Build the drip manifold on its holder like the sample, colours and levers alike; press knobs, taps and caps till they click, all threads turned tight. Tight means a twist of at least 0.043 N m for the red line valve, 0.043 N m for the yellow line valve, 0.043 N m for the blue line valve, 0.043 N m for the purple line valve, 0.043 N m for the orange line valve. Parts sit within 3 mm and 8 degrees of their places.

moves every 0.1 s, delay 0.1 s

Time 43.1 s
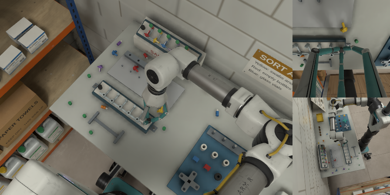C567 R507738326490598480542486410013t500488699i511507699m489507699e582653285

R496500497501500499500
R496500496505500497500
R496500496510500494500
R496501496513500492500
R496503496514500491500e502488501
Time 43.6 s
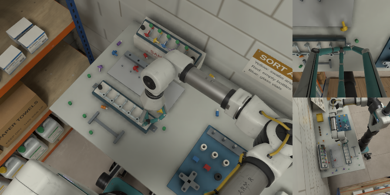C567 R506739325496600491541494409013t500488699i511507699m489507699e583652285

R497502497510500493500
R497501498506500496500
hold
hold
R499499500
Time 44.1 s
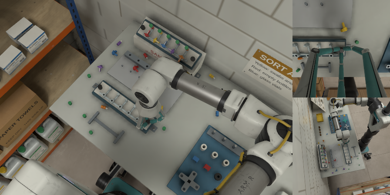C567 R506740325500600498541498409013t500488699i511507699m489507699e582649286

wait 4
Rt500510497i482491493m518491493
Ri482491492m518491492
R499502500
R499505500m518491493
R499508500
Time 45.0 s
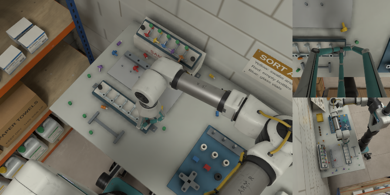C567 R506740325500600498541498409013t500488699i511507699m488507699e582650285

R499510500t500511496i482490492m519491492
R499512500i481490492m520490492
R499513500t500512496i479489492m522489491
R499512500t500515495i475486489m527487488
Rt500518493i475484489m526485489
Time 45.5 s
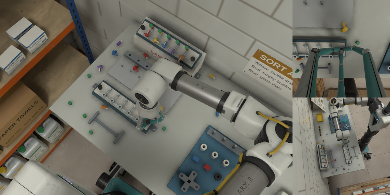C567 R506741325500600499541499409011t500490698i510508698m489506698e582651286

Rt500519493i474483488m527485488
hold
Rt500520492i473483487m528484487
Rt500519492
R500507500
R500504500t500521492i471482486m530483486
R500500500t500522491i470481485m531482485
R500496499t500523491i469480485m532482485
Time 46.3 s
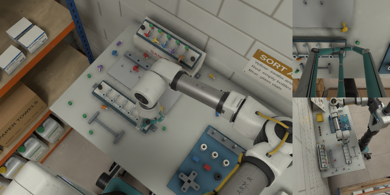C567 R506741325500600498541498409011t500490697i510508698m489506698e582651286

R500495499t500522491
hold
R499496500t500521492i471482486m531484485
Rt500520492i473484487m529485486
Rt500518493i475485488m527486487
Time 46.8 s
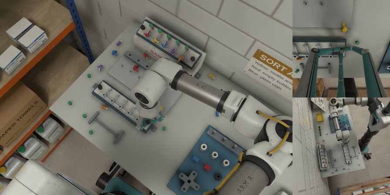C567 R506741325500600498541498409011t500490698i510507699m488506699e582650285

Rt500517494i477486489m526487489
Rt500516494m525487489
Ri478487490m524488489
Rt500515494i479487490m523488489
Rt500515495i480488491m523488490
Rt500514495
Rm522488490
R499497500i481489492m522489491
R499496500
R499494500t500513495i482489492m521489491
hold
Rm520489491
Rt500513496i482490492
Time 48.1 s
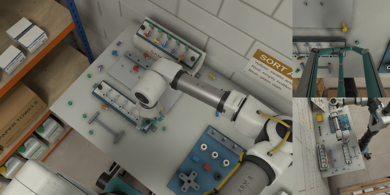C567 R506740325500600498541498409013t500489698i511507699m487506699e582650285

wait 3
Rt500511496i484491493m518490492
Rt500510496i485492494m517490493
Ri486493494m516491493
hold
hold
Rt500505498i493496497m508495497
Rt500499500i500499500m500499500
Ri501500500m499500500
Rt500498500i501501500m499501500
Rt500498500i502501500m499501499
Rt500497500i502502500m499501499
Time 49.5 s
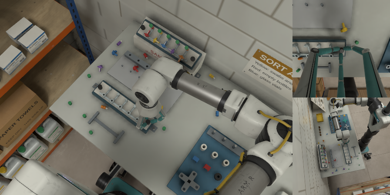C567 R506739325500600499541498409019t500485699i513509699m484508699e582649285

Rt500493500i506503500m495503499
Rt500493501i506503500m496503500
Rt500494501m497503500
hold
Ri501500500
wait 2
R498491499
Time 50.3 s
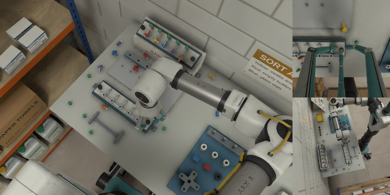C567 R506740325500600498541498409032t500478700i519512699m480511699e582650285

R498483500
R499473500
R499471500
R499478499
R499487499
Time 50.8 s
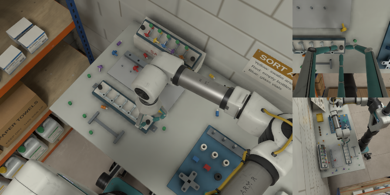C567 R506731325500600499541499409032t500478700i520512699m480511699e583645285

hold
R498498500
hold
hold
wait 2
B495507500
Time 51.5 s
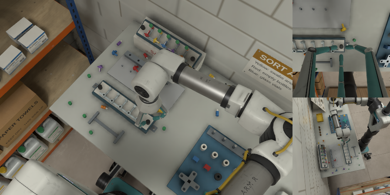C567 R506730325501600498541498409032t500478700i520512699m480511699e583644285

B487519500
B478532499
B472541499
B469546499
B468546499
